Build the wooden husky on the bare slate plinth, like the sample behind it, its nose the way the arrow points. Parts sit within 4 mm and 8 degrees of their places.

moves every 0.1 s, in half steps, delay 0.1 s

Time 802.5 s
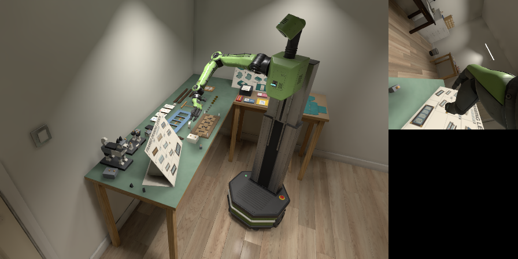C535 R498709587463582456536469412024t515520624i515574625m506543574r490540566e538631675

R514458479518496466500
R519462478522496466500
R520464478524498468500
R525466477524500468500
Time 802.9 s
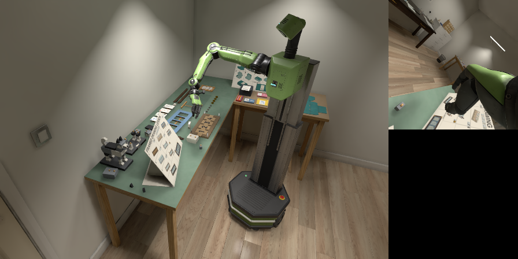C535 R502701583486594468532474409024t515520624i515574625m506543574r490540566e530614664

R527468477525502471500
R529472477527502473500
R528474479527504475500
R522480482522504480500
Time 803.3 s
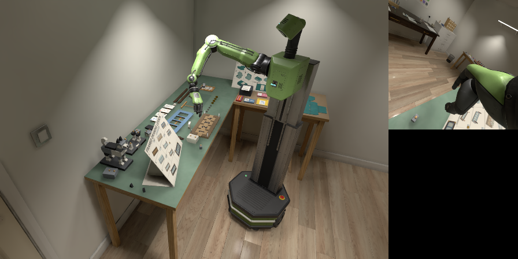C535 R507695580504599484527484405024t515520624i515574625m506543574r490540566e527603653

R515488490515502488500
R508494497
R502498500502500498500
hold
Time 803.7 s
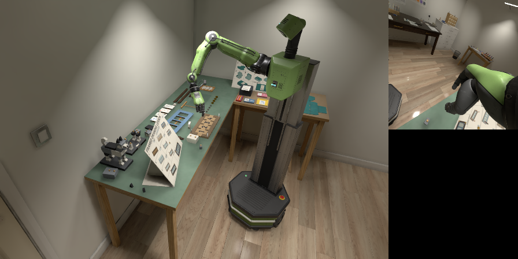C535 R511692577513599496524493403024t515520624i515574625m506543574r490540566e526597644

hold
hold
R502504498
R502514500e500514502
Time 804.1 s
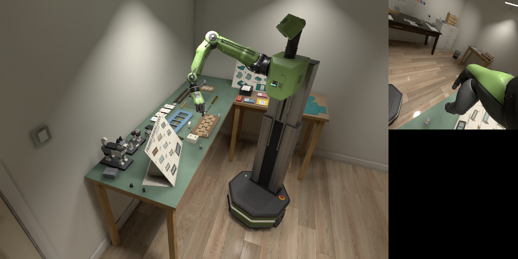C535 R511692577513599497524493403024t515520624i515574625m506543574r490540566e526596644

R500524500e500526502
R498534500e500534500
R498542498e500542500
R500550498e500546500
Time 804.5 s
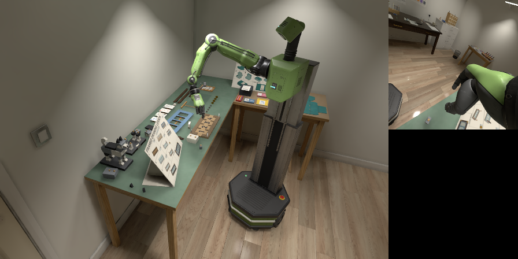C535 R511697578513599496524493403024t515520624i515574625m506543574r490540566e526601644

R500556498e498550500
R500554500e498548500
R500552498e500548500
R498548498e500546500
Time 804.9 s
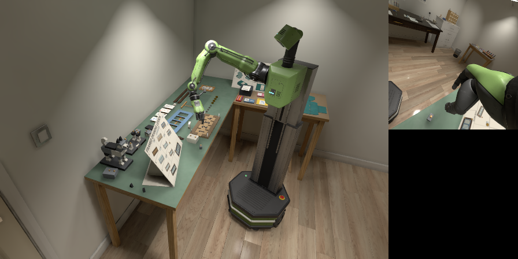C535 R512709578513599497524494403024t515520624i515574625m506543574r490540566e525612644

R498546496e500544500
R498544496e500544500
R500548498e500546500
R498550498e500546500
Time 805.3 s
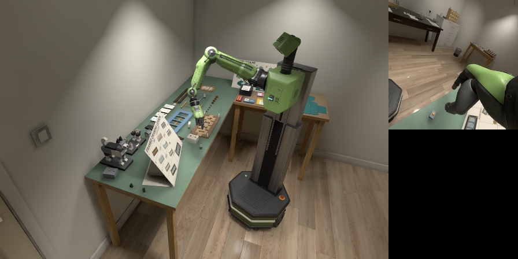C535 R512720578513599497524494403024t515520624i515574625m506543574r490540566e525624644

R498548498e500546500
R498546496e500544500
R500546496e500544500
R500548498e500546500
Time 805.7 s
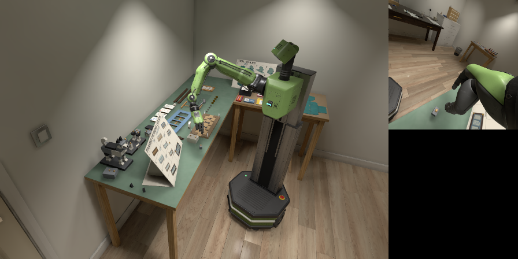C535 R511729578513599497524494403024t515520624i515574625m506543574r490540566e525632644

R498548498e500546502
R498548498e500546500
R498548498e500546500
R500546498e500546500
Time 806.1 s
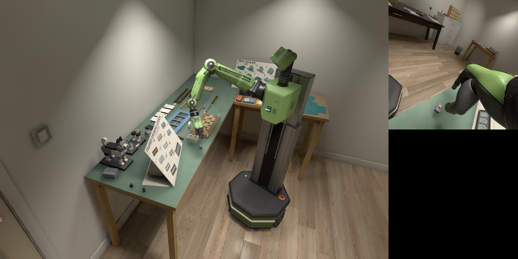C535 R511739578513599497524494403024t515520624i515574625m506543574r490540566e525642644

R500546498e500546500
R500542498e500544500
R498536498e502542500
R498526498e502532500
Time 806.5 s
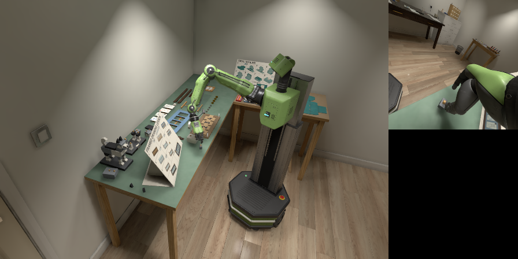C535 R512748578513599497524494403024t515520624i515574625m506543574r490540566e526652644

R500516498e500518500
hold
hold
hold
